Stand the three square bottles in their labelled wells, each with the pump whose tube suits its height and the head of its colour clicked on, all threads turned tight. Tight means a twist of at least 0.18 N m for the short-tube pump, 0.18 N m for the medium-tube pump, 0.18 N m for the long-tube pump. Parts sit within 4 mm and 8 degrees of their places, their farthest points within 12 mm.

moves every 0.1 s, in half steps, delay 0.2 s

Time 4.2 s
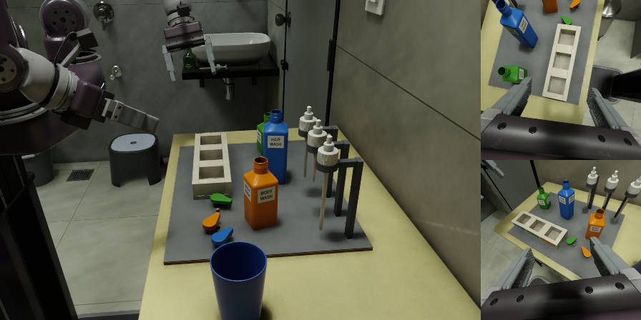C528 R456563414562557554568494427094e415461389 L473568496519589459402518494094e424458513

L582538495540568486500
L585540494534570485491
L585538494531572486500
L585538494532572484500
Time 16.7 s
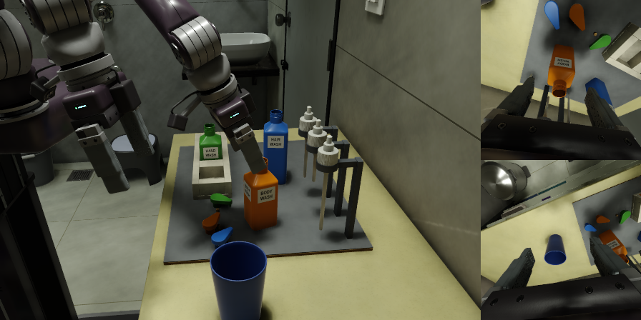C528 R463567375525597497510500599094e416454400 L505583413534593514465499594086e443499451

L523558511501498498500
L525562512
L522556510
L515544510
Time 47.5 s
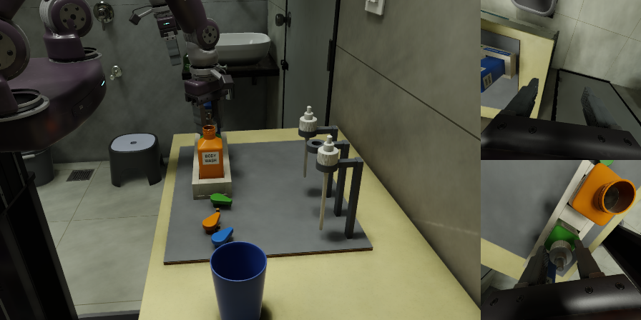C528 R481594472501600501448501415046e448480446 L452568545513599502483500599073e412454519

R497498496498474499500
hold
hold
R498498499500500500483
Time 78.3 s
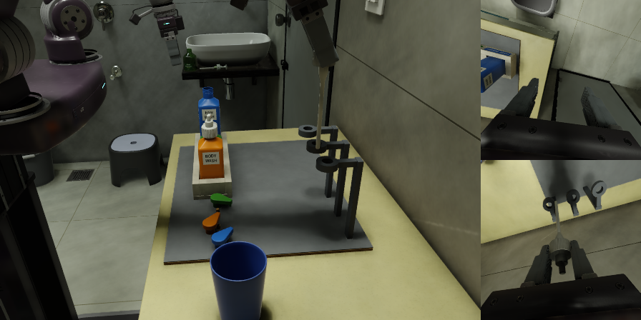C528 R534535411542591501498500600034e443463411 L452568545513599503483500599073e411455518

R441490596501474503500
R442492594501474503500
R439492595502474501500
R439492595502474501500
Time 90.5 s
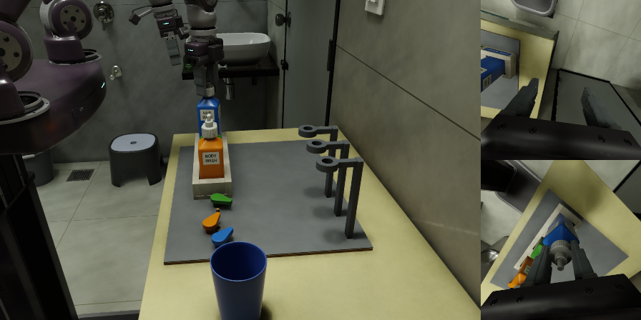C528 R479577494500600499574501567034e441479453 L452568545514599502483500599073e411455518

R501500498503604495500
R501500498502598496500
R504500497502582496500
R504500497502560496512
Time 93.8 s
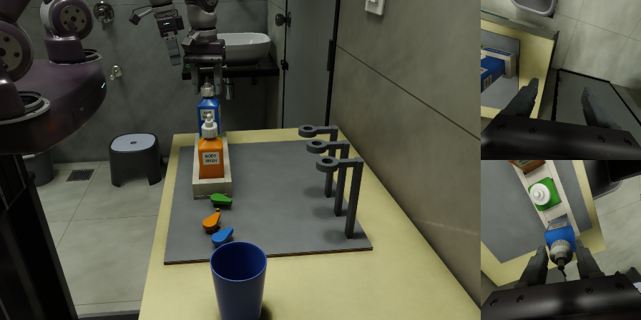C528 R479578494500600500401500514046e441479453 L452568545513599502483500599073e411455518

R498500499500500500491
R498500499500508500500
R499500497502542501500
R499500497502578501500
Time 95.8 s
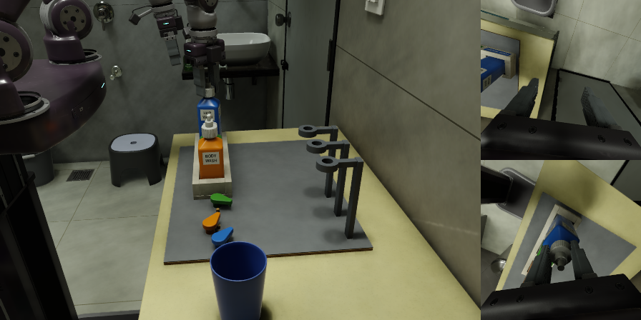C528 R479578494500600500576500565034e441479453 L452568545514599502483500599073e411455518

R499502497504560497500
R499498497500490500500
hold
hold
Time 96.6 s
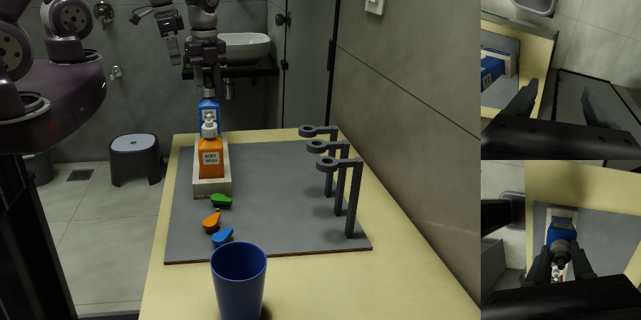C528 R479578494499600500592501540034e441479453 L452568545513599502483500599073e411455518

R497508496500524500500
R497508496500520500500
R497508496500520500500
R499498497500500500500
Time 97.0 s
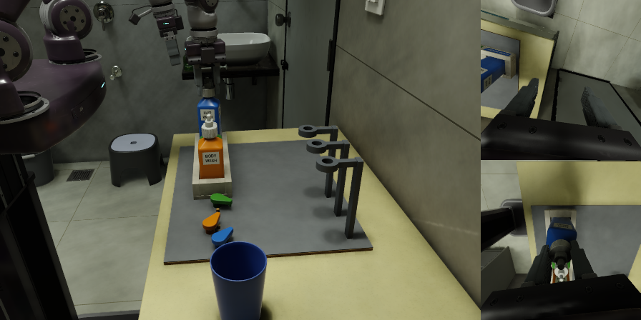C528 R479578494500600500597500524034e441479453 L452568545514599502483500599073e411455518

hold
hold
R499498497
hold
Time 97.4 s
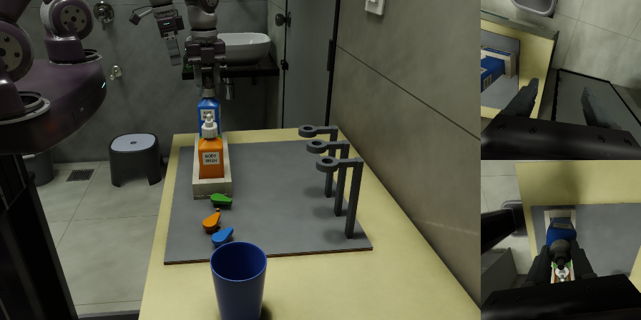C528 R479578494500600500597500524034e441479453 L452568545513599502483500599073e411455518

hold
R499500497500490500500
R499500497500474500500
R499500497501474498500
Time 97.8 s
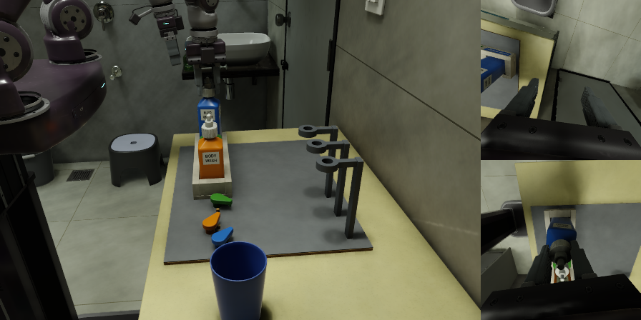C528 R479578494499600500596501527034e441479453 L452568545514599502483500599073e411455518

R496500498501488498515
hold
R499498497500500500500
R499482497504492497500
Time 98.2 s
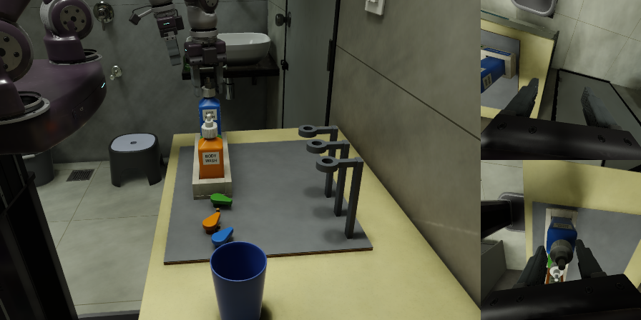C528 R479578494500600500592500538049e441479453 L452568545513599502483500599073e411455518

R501458498511480492500
R504448487517464484500
R510454465521446475500
R515466441515432478500
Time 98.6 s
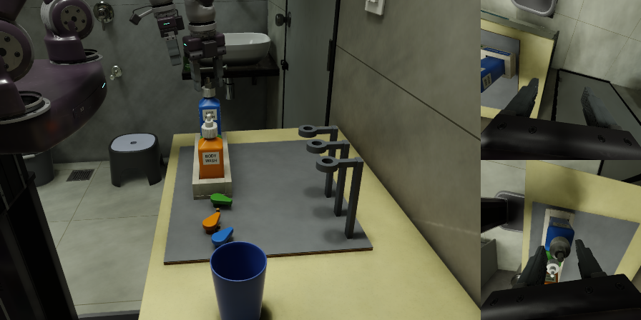C528 R480573494504600506588494548049e439476451 L452568545513599502483500599073e411455518

R516478419500420487500
R516490410493414492500
R517496408491412491489
R516498406491412491500
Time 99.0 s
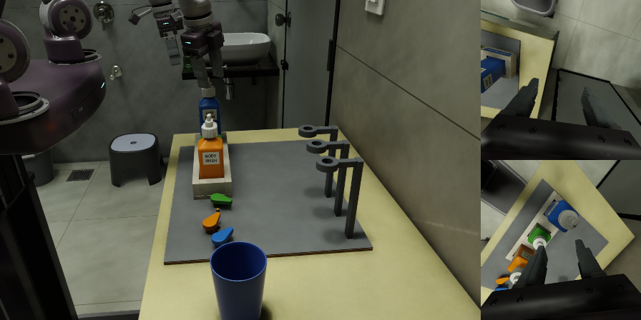C528 R484566478509598519541479589049e435466435 L452568545514599502483500599073e411455518

R516500406493412492500
R514502405495412493500
R514502407495412493500
R515510408497410492500
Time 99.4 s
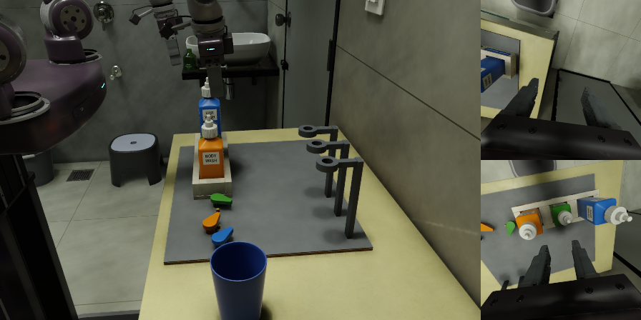C528 R488566458503598519475482595038e437465426 L452568545514599502483500599073e411455518

R515520408499410493500
R513532413499412493500
R509546420502412492500
R503562433504412491500
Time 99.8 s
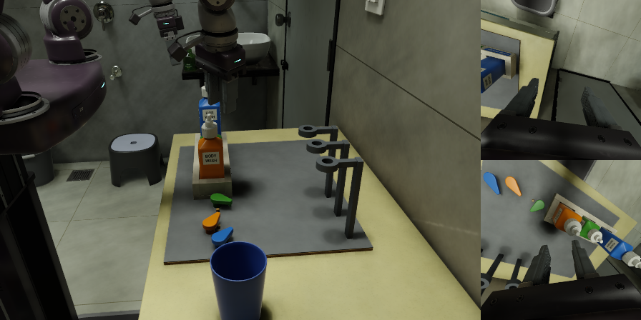C528 R491569440496598520425484564038e441467419 L452568545514599502483500599073e411455518

R499576446506410492500
R497584465506410492500
R494590480509412491500
R488594492511414492500
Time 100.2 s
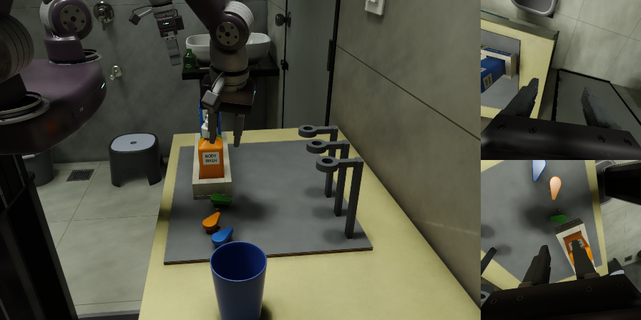C528 R492586427487597520401489493038e453478413 L452568545514599503483500599073e411455518

R487592500511414490500
R488580506511426492500
R490562506509448495500
R491538505506472496500
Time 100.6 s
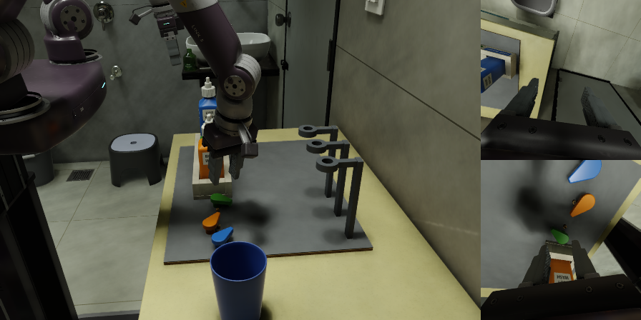C528 R490605426481596519424497436038e462492413 L452568545514599503483500599073e411455518

R495514502
R498502499501498498500
R498498499
hold
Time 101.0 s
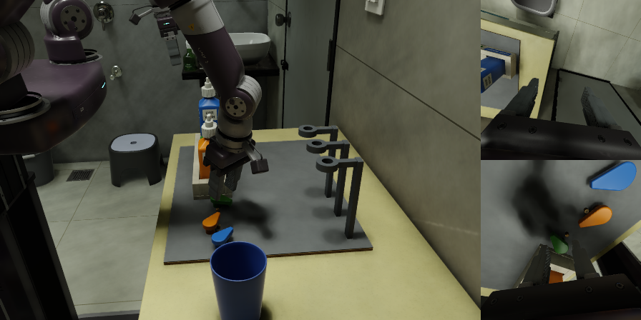C528 R490611427480596519433501426038e464496413 L452568545514599503483500599073e411455518

R496512505499500502500
R489532510
R488538512
R491528509
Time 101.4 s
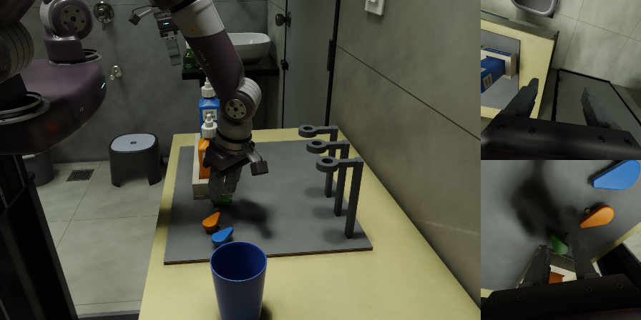C528 R489613427479596519433500426038e464497414 L452568545514599503483500599073e411455518

R494514504
R496504500
hold
hold
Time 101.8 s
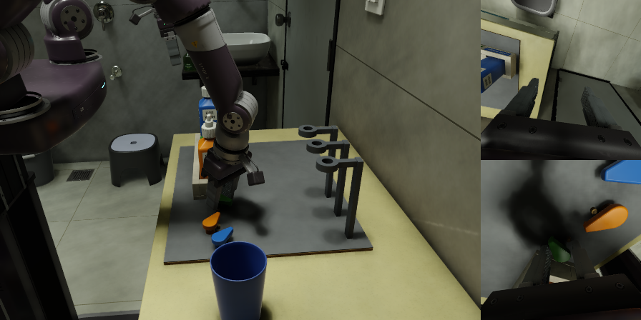C528 R488618429479596519433500426038e466502415 L452568545513599503483500599073e411455518

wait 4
R497498501
hold
hold
R498500499500500500480
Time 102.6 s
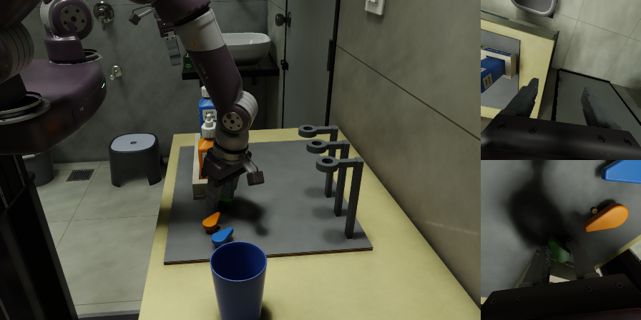C528 R488618429479596519433500426038e466502415 L452568545513599503483500599073e411455518

hold
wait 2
R498498499
R498482499500502500500
R500456500
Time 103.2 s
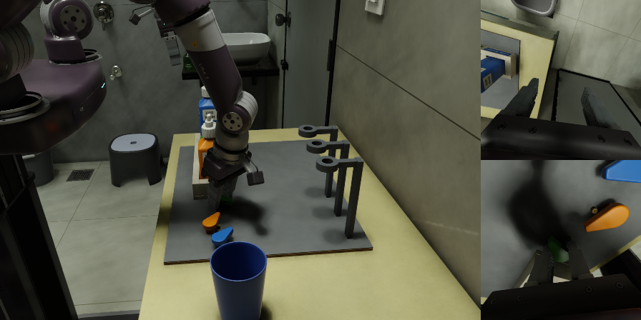C528 R488618429479596519433500426028e466502415 L452568545513599503483500599073e411455518

R499442502500516500500
R500442504500538500500
R502442505501550503500
R504442506501554503500
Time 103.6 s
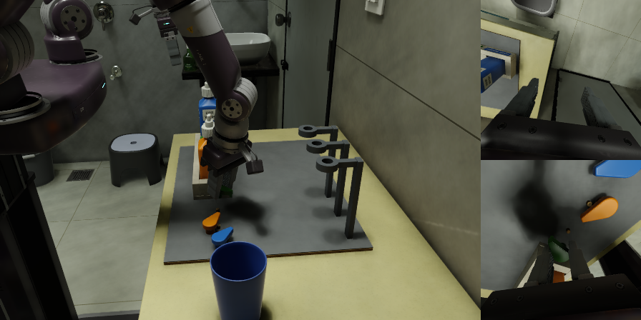C528 R488611430481596520429500430028e463496415 L452568545513599503483500599073e411455518

R506444510502554501500
R507446514502552501500
R507446517500552500500
R510448520500554500500
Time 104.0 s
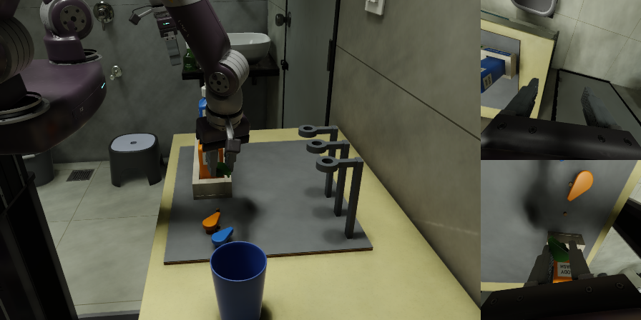C528 R489598431490596526407500464028e456485414 L452568545513599503483500599073e411455518

R514452527502552501500
R516456532502552501500
R518462537502554501500
R520470541502554501500
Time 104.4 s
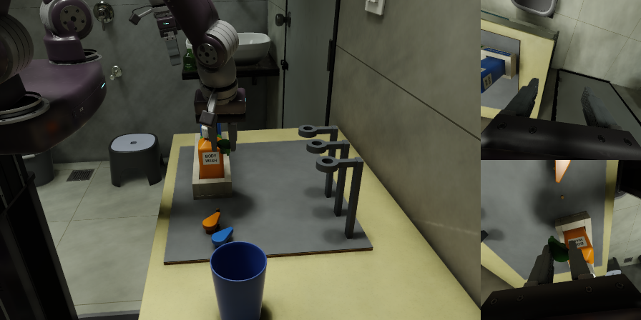C528 R492587436501596528400500505028e450476415 L452568545513599503483500599073e411455518

R519472544502552501500
R515476547501552498500
R508478548501554498500
R501476549502554501500
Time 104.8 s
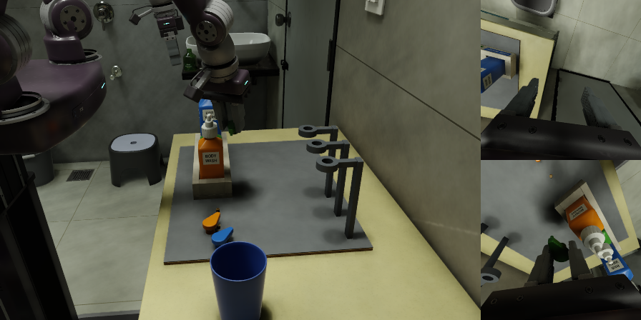C528 R497579447513596524413499549028e445471422 L452568545513599503483500599073e411455518

R493474548502554501500
R484476543502554501500
R475476539502554501500
R468476535502556501500
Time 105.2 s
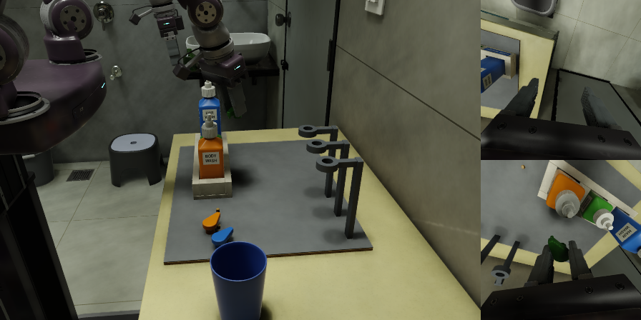C528 R497575457522596517439500580028e441467429 L452568545513599503483500599073e411455518

R462478533502556501500
R459480531502554501500
R458482528502554501500
R458486528502554501500
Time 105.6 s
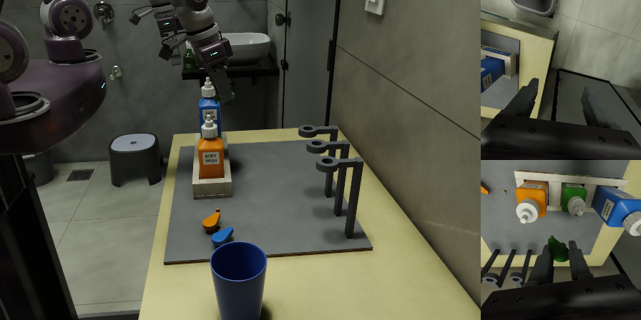C528 R490570465527596506477500597028e433464434 L452568545513599503483500599073e411455518

R461494526502548501500
R468506520502536501500
R480510510502522501500
hold
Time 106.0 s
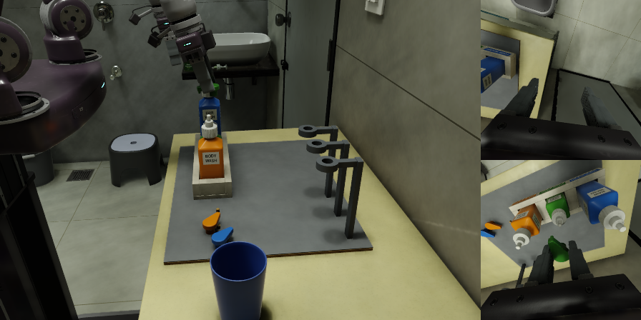C528 R482567471529596497511500599028e429464438 L452568545513599503483500599073e411455518

hold
R499498497
hold
R497502496
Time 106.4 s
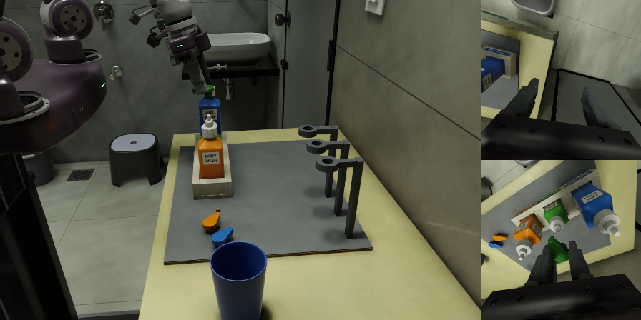C528 R480569473528596495520499598028e429465440 L452568545513599502483500599073e411455518

R498514495497500501500
R502528492496500503500
R501538494
R499540497
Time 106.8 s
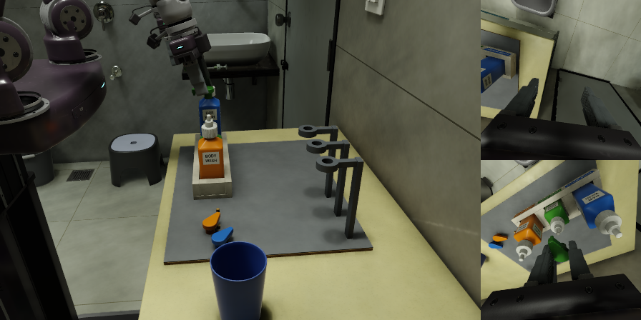C528 R480570472527596494520500598028e430466440 L452568545514599502483500599073e411455518

R498532499
R497524496
R497520496
R498518499
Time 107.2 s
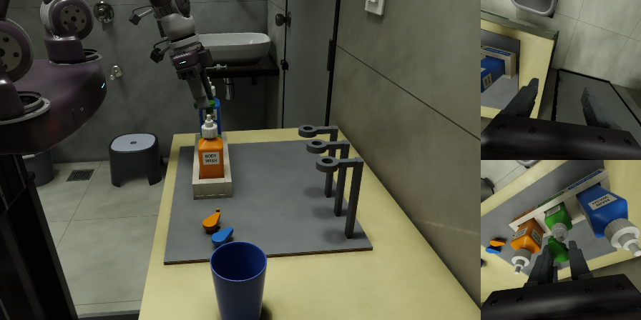C528 R480579472526596493520501598028e433470444 L452568545513599502483500599073e411455518

R498516499
R497516496
R497520496
R500524496
